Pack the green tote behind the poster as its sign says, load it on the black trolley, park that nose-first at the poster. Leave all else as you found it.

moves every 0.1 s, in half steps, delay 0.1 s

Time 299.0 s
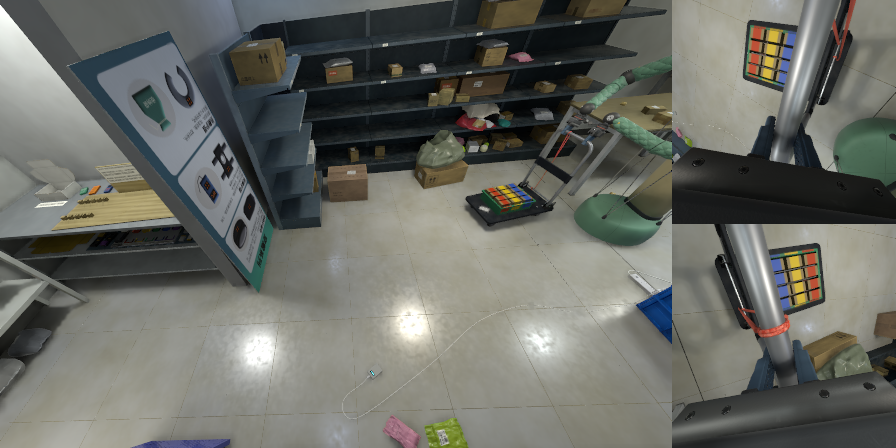C546 R979791757460591492410459483025e999708823 L989791708460591492589541518025e999761600

B550515500
B550515499
B551515499
B550515499
B548514500
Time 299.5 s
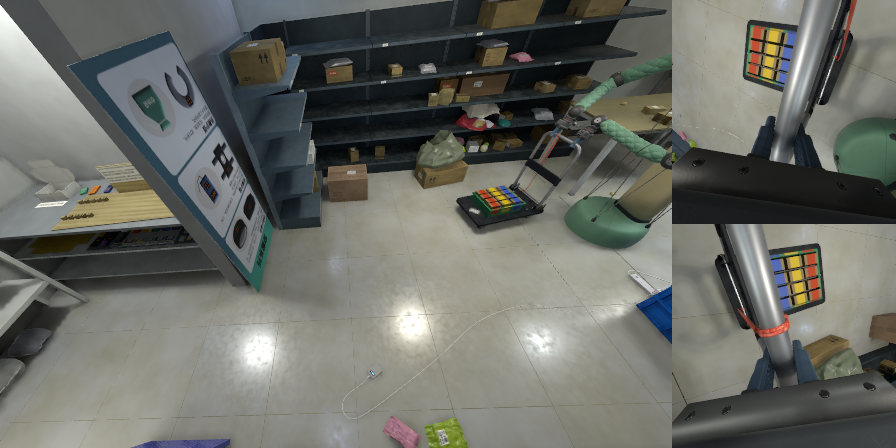C546 R953791752460591492410459483025e999708817 L963791703460591492589541518025e999761594

B548514500
B546514500
B546514500
B545513500
B543513500
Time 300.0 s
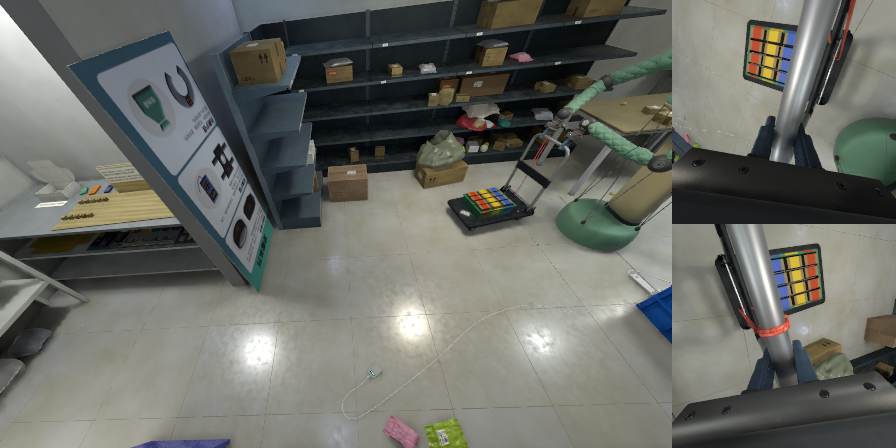C546 R929791746460591492410459483025e999708811 L939791697460591492589541518025e999761589

B542513499
B539512499
B537511500
B535510500
B533509500
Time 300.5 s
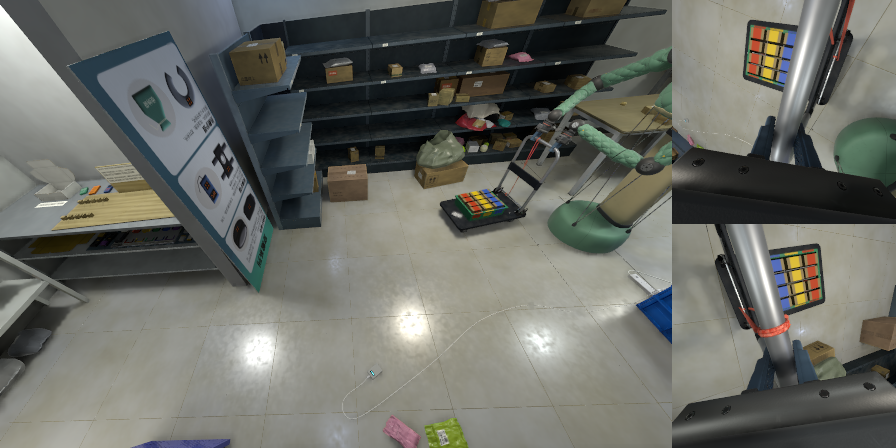C546 R908791742460591492410459483025e999708807 L917791693460591492589541518025e993761584

B530509500
B527509500
B525508500
B523507500
B520506500
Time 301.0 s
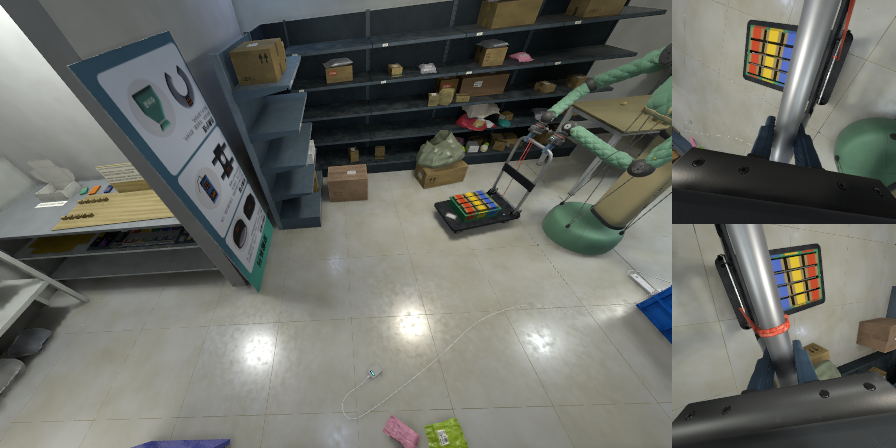C546 R892791738460591492410459483025e999707803 L901791689460591492590541517025e975761580

B518505500
B514504500
B511503500
B508502499
B506502499
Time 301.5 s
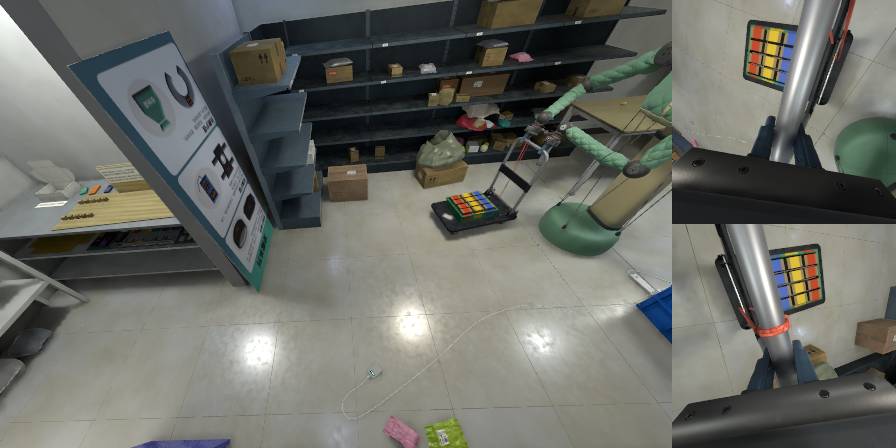C546 R885791737460591492410459483025e999707801 L895791688460591492590541517025e969761579

hold
hold
hold
R501496498500500500500 L501498498
hold
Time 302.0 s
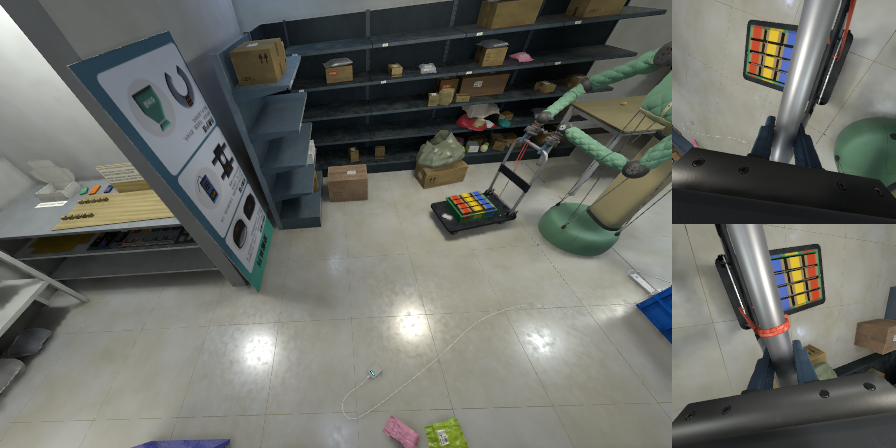C546 R884791737460591492410459483025e999708801 L894791688460591492589541517025e968761579

B502501500
B505501500
B508502500
B510503500
B513504500
